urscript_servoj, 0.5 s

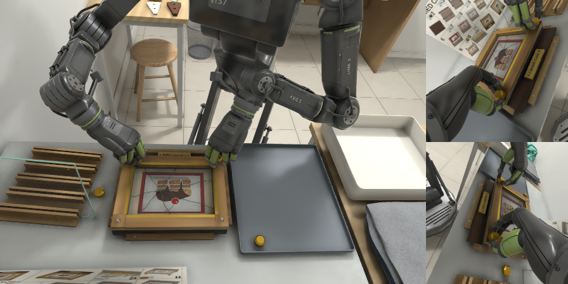R joints 45 30 -45 81 83 -85 -69, 469 -124 857, 0 0 -100, -20 98 0, 17, tips 16 31 124, 24 63 125, 6 62 124, -10 40 60, -21 40 54. L joints 11 25 -43 130 4 -90 40, 366 85 858, 0 -1 -100, -98 19 0, 17, tips 14 -31 124, 24 -63 125, 7 -63 125, -10 -40 59, -21 -40 53. Torso joints 457. Base. Camera 828 209 1452, -64 -20 -75, -39 92 9
servoj([0.7780, 0.5174, -0.7835, 1.4060, 1.4530, -1.4823, -1.2015]) # right
rq_move(211) # right
set_thumb([0.016, 0.031, 0.124]) # right
set_index([0.024, 0.063, 0.125]) # right
set_middle([0.006, 0.062, 0.124]) # right
set_ring([-0.010, 0.040, 0.060]) # right
set_little([-0.021, 0.040, 0.054]) # right
servoj([0.1999, 0.4359, -0.7450, 2.2718, 0.0767, -1.5711, 0.7006]) # left
rq_move(211) # left
set_thumb([0.014, -0.031, 0.124]) # left
set_index([0.024, -0.063, 0.125]) # left
set_middle([0.007, -0.063, 0.125]) # left
set_ring([-0.010, -0.040, 0.059]) # left
set_little([-0.021, -0.040, 0.053]) # left
set_torso([0.457])
set_base([0.000, 0.000, 0.0000])

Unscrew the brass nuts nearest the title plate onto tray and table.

servoj([0.8057, 0.4956, -0.7955, 1.3530, 1.4794, -1.5310, -1.2789]) # right
rq_move(251) # right
set_thumb([0.015, 0.046, 0.120]) # right
set_index([0.022, 0.054, 0.123]) # right
set_middle([0.006, 0.057, 0.122]) # right
set_ring([-0.010, 0.043, 0.056]) # right
set_little([-0.021, 0.042, 0.051]) # right
servoj([0.1893, 0.4050, -0.7528, 2.2632, 0.0117, -1.6059, 0.7487]) # left
rq_move(251) # left
set_thumb([0.017, -0.041, 0.121]) # left
set_index([0.023, -0.058, 0.123]) # left
set_middle([0.006, -0.059, 0.123]) # left
set_ring([-0.010, -0.043, 0.056]) # left
set_little([-0.022, -0.042, 0.051]) # left
